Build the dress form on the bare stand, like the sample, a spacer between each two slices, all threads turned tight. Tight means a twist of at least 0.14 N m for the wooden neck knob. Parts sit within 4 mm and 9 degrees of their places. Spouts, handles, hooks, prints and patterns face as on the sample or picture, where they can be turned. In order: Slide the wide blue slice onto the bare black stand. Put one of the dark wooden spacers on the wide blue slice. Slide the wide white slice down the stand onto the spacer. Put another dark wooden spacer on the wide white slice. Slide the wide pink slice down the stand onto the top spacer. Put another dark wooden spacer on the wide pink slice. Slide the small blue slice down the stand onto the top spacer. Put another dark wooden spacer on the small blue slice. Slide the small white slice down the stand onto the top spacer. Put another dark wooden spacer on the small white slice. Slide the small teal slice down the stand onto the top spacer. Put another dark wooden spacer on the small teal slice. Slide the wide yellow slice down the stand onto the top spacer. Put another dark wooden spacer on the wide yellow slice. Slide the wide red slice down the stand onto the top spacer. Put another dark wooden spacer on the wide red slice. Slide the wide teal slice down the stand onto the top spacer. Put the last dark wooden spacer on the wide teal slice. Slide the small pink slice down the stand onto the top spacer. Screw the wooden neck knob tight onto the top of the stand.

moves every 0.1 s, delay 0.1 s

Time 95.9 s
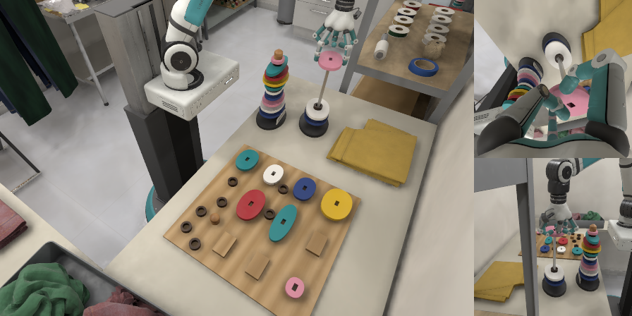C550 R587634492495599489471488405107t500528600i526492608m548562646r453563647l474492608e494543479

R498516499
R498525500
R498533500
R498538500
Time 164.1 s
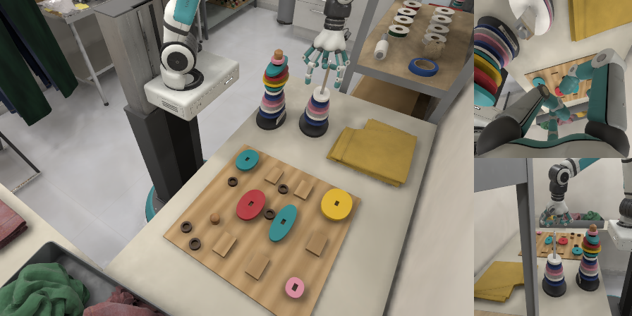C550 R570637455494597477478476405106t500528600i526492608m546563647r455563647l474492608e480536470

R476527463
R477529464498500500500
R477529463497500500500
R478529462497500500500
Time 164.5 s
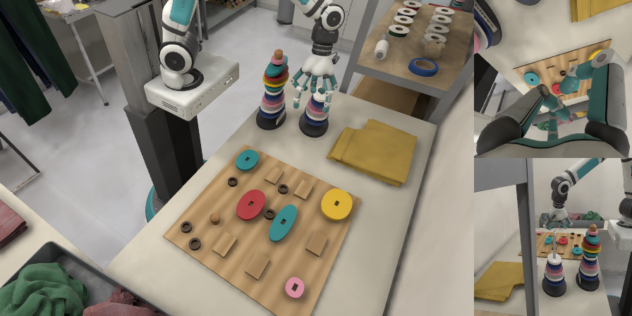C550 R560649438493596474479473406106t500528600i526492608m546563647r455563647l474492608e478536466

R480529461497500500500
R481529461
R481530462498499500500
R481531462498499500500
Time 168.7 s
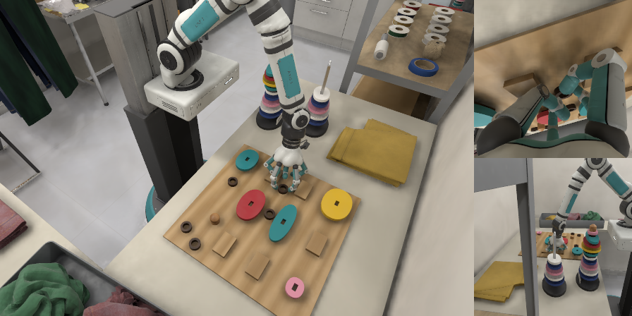C550 R540706397493595468479467408059t500528600i526492608m525534648r475534648l474492608e504556440

R499500500m493491499r507491499
Rm492490498r508490498
Rm491491497r510491497
Rm489490496r512490495
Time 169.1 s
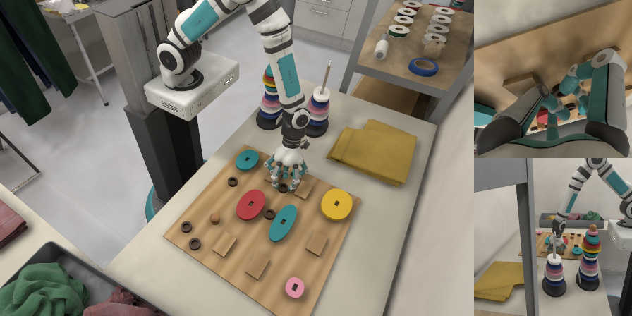C550 R540705397493594468479467408051t500528600i526492608m522528648r477528648l474492608e504556440

Rm487490495r515491494
Rm485491494r517492494
Rm483493494r518494494
R499501501m481494494r518494494
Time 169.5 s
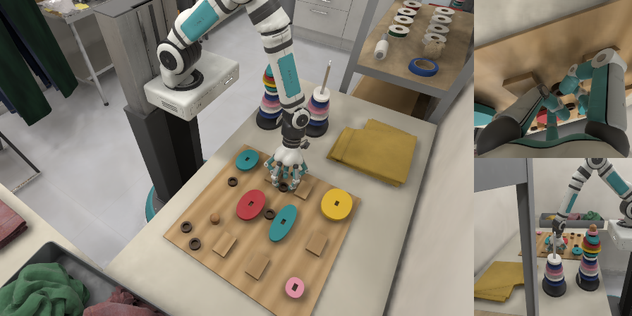C550 R540705397493594467479467408047t500528600i526492608m522526647r478524647l474492608e504556440

R499496501
R498490501
R498483500
R499477501
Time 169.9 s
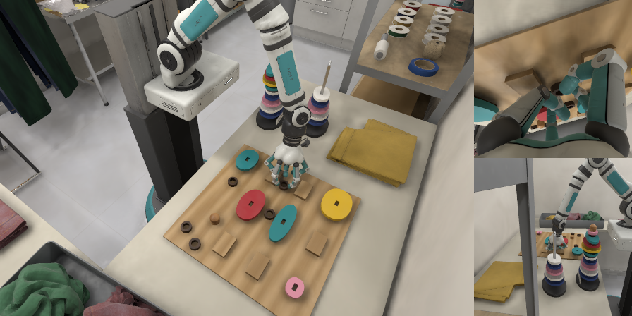C550 R540702398493594468479467408045t500528600i526492608m522525647r479521646l474492608e502554441

R501468505500498500500
R504460511500495500500
R506456517500491500500
R508455521500487500500
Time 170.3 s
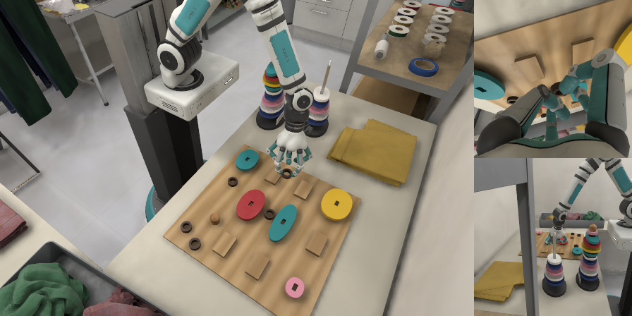C550 R542687401495594467484467407045t500528600i526492608m522525647r479521646l474492608e494546447

R509456524499485500500
R510457526499485500500
R510458527500485501500
R511459528500484500500
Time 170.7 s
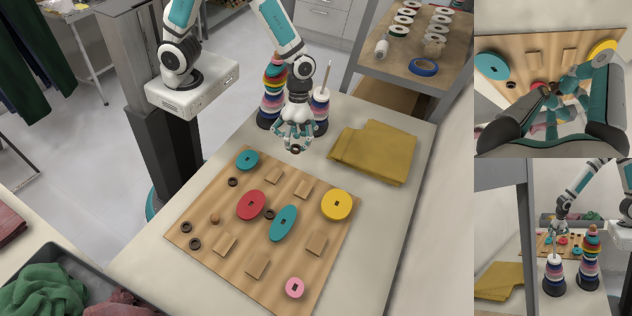C550 R547668412502594466506466406045t500528600i526492608m522525647r479521646l474492608e480537458

R511460529500484500500
R511461530500484500500
R512462530499484500500
R512462531499484500500
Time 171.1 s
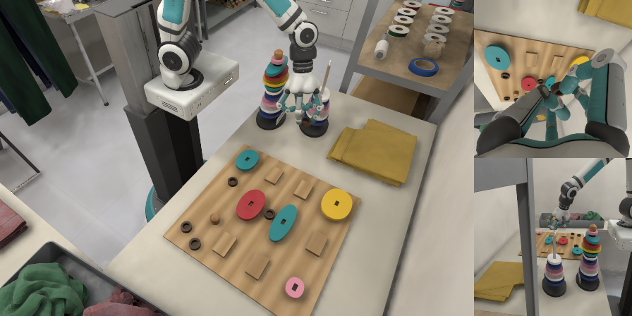C550 R553650425511594466529465411045t500528600i526492608m522525647r479521646l474492608e467533465

R513463532500484500500
R513464533500484499500
R514466534500484499500
R514467535500484500500
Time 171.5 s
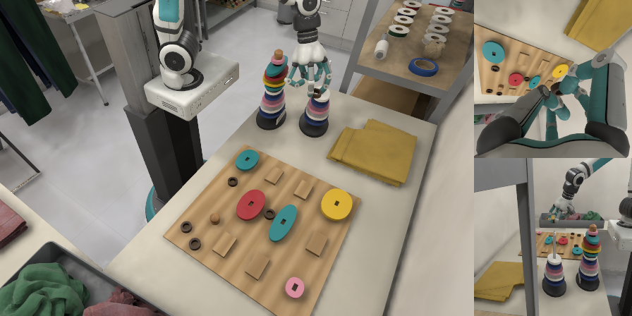C550 R559634440520593469550463422044t500528600i526492608m522525647r479521646l474492608e457531469

R515469536500484500500
R515472538500484499500
R516477540500484499500
R517482541500485500500
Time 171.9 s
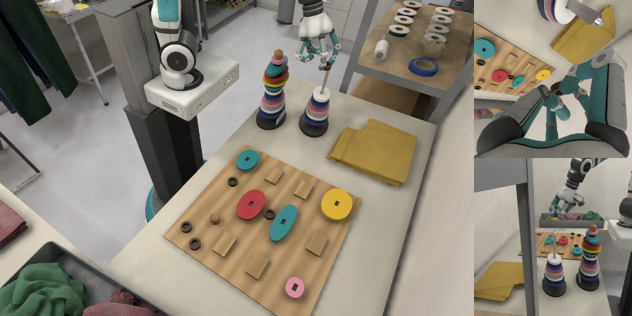C550 R567621457527593474567462437045t500528600i526492608m522525647r479521646l474492608e453531470

R519493542500488500500
R518504541501490499500
R514516532501494499500
R509522520
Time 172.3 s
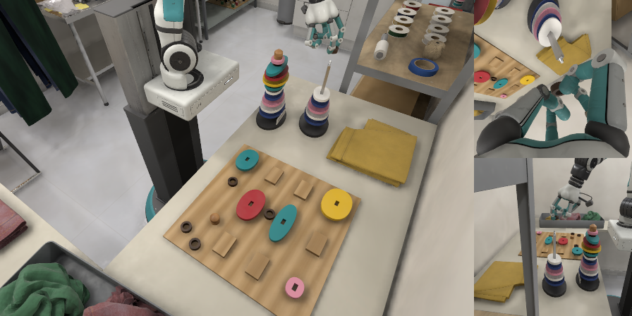C550 R575620476531593479577462449045t500528600i526492608m522525647r479521646l474492608e459532471

R504520509500499500500
R500514502
R498507499
hold
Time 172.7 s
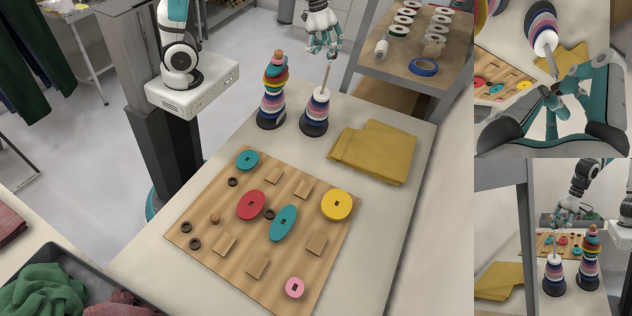C550 R577628480531593479578462451045t500528600i526492608m522525647r479521646l474492608e465532473

hold
hold
hold
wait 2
R499503500
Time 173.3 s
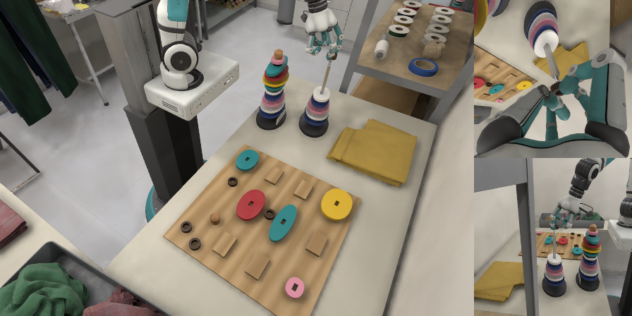C550 R577628480532593479578462450044t500528600i526492608m522525647r479521646l474492608e465532473

R499507500499500499500
R499509499
R499508499
R499509499
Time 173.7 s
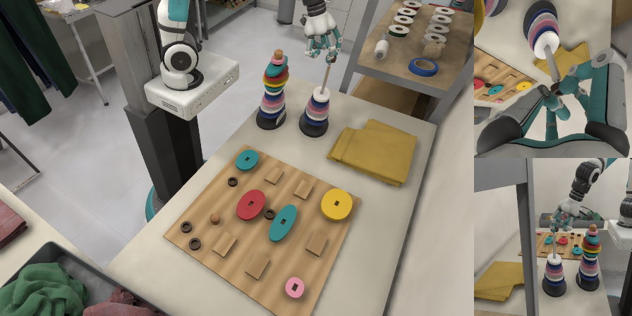C550 R577632480532592478578461451045t500528600i526492608m522525647r479521646l474492608e466533473

R499509499
R499509500
R498510500
R498514499
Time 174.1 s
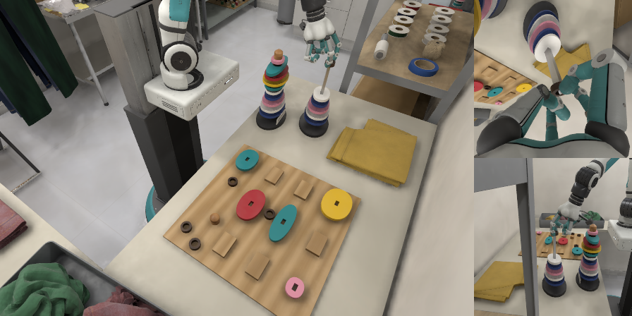C550 R577636480532592478578461451045t500528600i526492608m522525647r479521646l474492608e467533473

R499520499
R499529499
R499536500
R499538500
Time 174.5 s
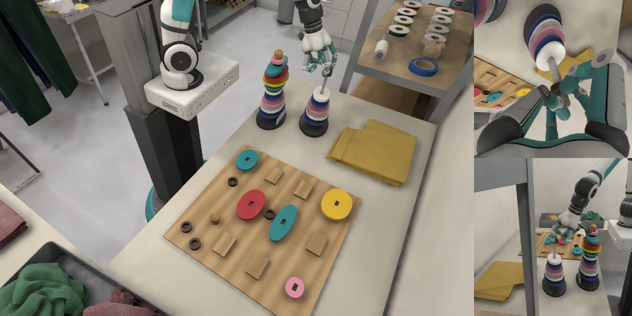C550 R577647480532592478578461451045t500528600i526492608m522525647r479521646l474492608e472534474

R499537499m495499499r505506501
R500531499t500498501m491499498r508509501
R499523499m488499497r507510501
R499515499t500497501m484498496r510507499
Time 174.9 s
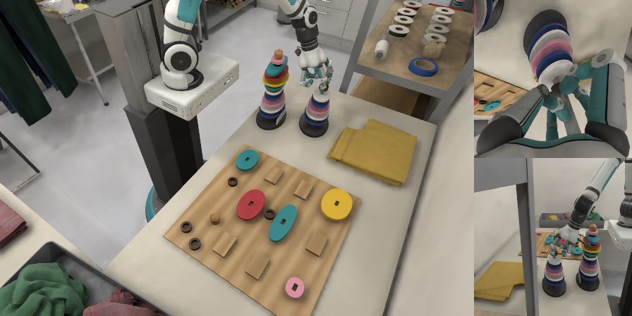C550 R577662480533592478578461451047t500527599i526492608m523525647r478526648l474492608e481537476

R499509499t500500501m483496495r513502497
R499503499t500501500m483496495r516496495
hold
hold
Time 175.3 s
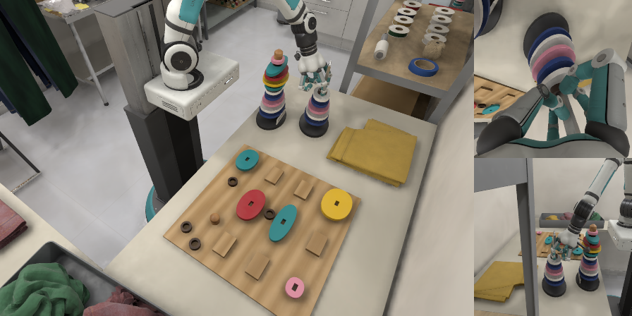C550 R577666480533592478578461451047t500527600i526492608m519521646r477533649l474492608e484538477

Rt500501500m505507500r495508500
Rm507510502r490514502
Rt500501499m510514504r490514502
Rt500501500m509514503r489514501
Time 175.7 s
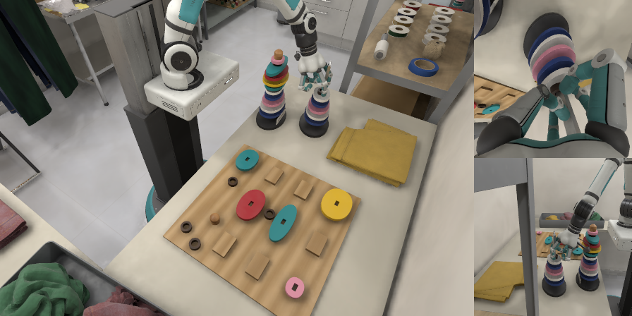C550 R577666480532592478578461451059t500528600i526492608m524526646r472541650l474492608e484538477

Rm510514502r489514499
Rt500500501m510514501r489514498
Rt500499502m511514500r491512498
R499500499m511514499r494509499
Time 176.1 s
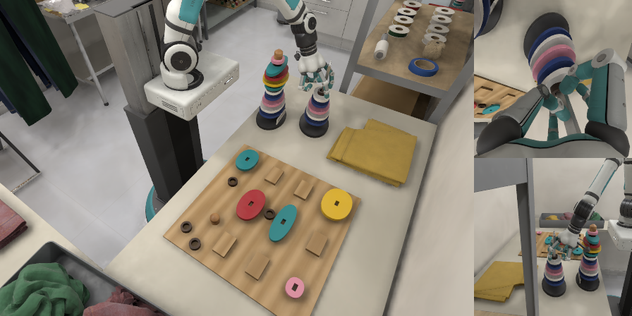C550 R577666480533592478578461451086t500529600i526492608m535543649r460557649l474492608e484538477

Rt500499502m511514498r496506499
Rm510514497r497505500
R499499500t500500499m508512498r496505499
Rt500501498m505509498
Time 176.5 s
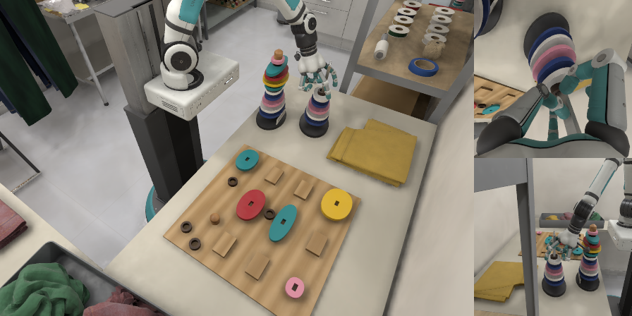C550 R577666480532592478578461451105t500527602i526492608m547559648r454565648l474492608e484538477

R499498500
R498493500
R496488501
R494481502m500501500
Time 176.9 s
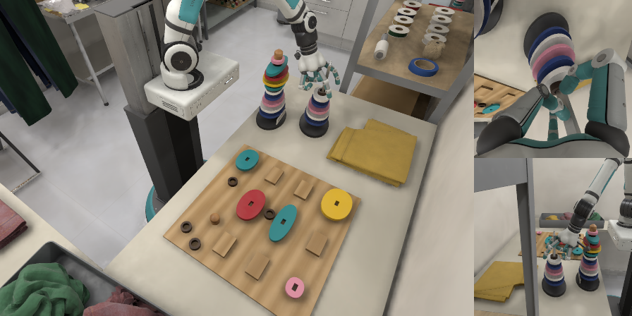C550 R577664480532592478578461451113t500528600i526492608m551565646r452567648l474492608e483538477

R492475503500499500500m499502500r499500499
R490465503500496501500
R488457501500494501500
R488452497501491502500
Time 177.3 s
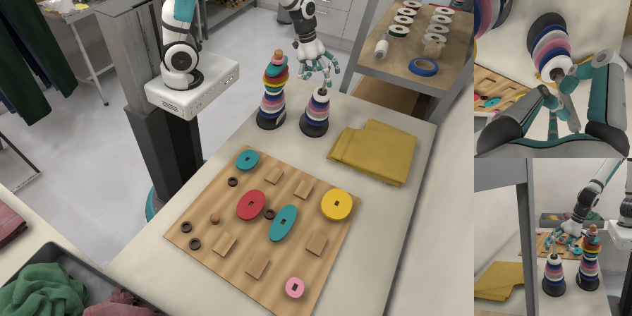C550 R574651481533592480580461454114t500528600i526492608m550567646r451567647l474492608e474535475

R488453492501488503500m499501501
R488457485501486503500
R487464479501486502500
R484474472501486502500
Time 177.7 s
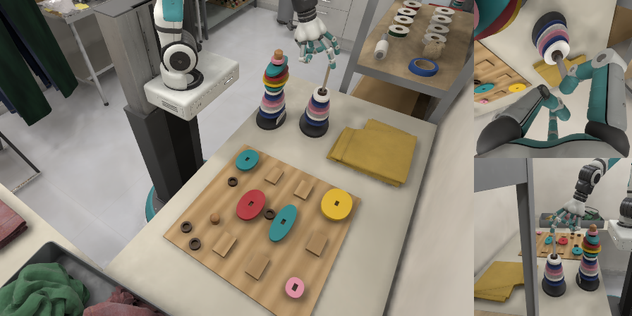C550 R568632477533594487588465469114t500528600i526492608m550568647r451567647l474492608e458531471

R481484468501487503500
R479494466500487503500
R478501465500487503500
R476507465500487503500
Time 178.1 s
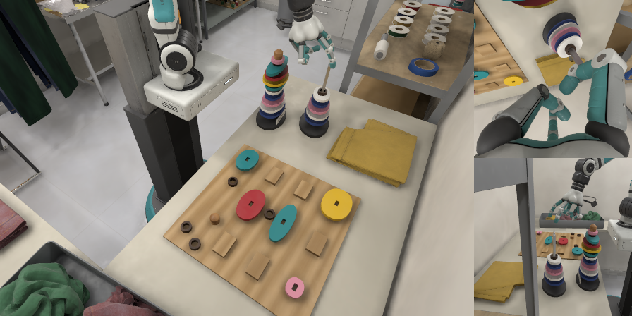C550 R560627463531595495594469488114t500528600i526492608m549568647r451567647l474492608e446531470

R475511467500486502500
R475513468499486502500
R474515468499486503500
R472518468499486503500
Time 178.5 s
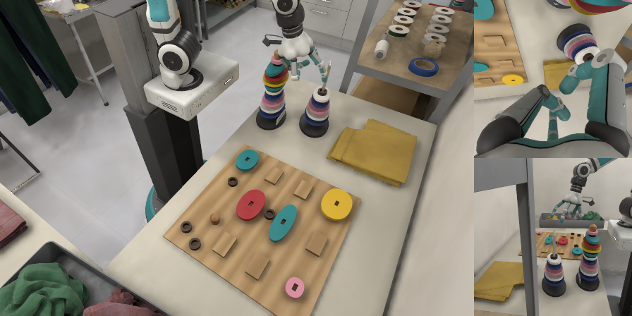C550 R549632449528596502596472508114t500528600i526492608m549568647r451567647l474492608e441532472

R471519468499485503500
R470520469499485503500
R468522470499484503500
R467523470498484503500
